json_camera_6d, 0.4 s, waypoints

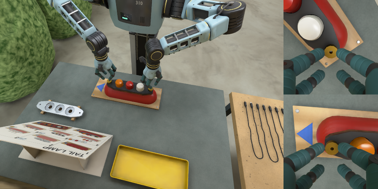R -191 -105 776, -1 52 85, 99 12 -6, 18, tips 19 -16 131, 19 18 131, -19 18 131, -19 -18 131. L 49 -61 745, -1 53 85, 78 -54 34, 16, tips 19 15 131, 19 -17 131, -19 -17 131, -19 17 131. Base. Camera 1570, 1 -53 -85
{"right": {"position": [-0.191, -0.105, 0.776], "rotation": [0.133, -0.844, 0.520, 0.991, 0.120, -0.059], "gripper": 0.018, "thumb": [0.019, -0.016, 0.131], "index": [0.019, 0.018, 0.131], "middle": [-0.019, 0.018, 0.131], "ring": [-0.019, -0.018, 0.131]}, "left": {"position": [0.049, -0.061, 0.745], "rotation": [-0.632, -0.661, 0.405, 0.775, -0.535, 0.335], "gripper": 0.016, "thumb": [0.019, 0.015, 0.131], "index": [0.019, -0.017, 0.131], "middle": [-0.019, -0.017, 0.131], "ring": [-0.019, 0.017, 0.131]}, "base": [0.000, 0.000, 0.000]}

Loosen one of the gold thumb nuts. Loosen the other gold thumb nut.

{"right": {"position": [-0.191, -0.105, 0.777], "rotation": [0.133, -0.842, 0.522, 0.991, 0.119, -0.060], "gripper": 0.015, "thumb": [0.019, -0.016, 0.131], "index": [0.019, 0.016, 0.131], "middle": [-0.019, 0.016, 0.131], "ring": [-0.019, -0.016, 0.131]}, "left": {"position": [0.048, -0.059, 0.751], "rotation": [-0.556, -0.709, 0.435, 0.831, -0.466, 0.303], "gripper": 0.016, "thumb": [0.019, 0.016, 0.131], "index": [0.019, -0.016, 0.131], "middle": [-0.019, -0.016, 0.131], "ring": [-0.019, 0.016, 0.131]}, "base": [0.000, 0.000, 0.000]}
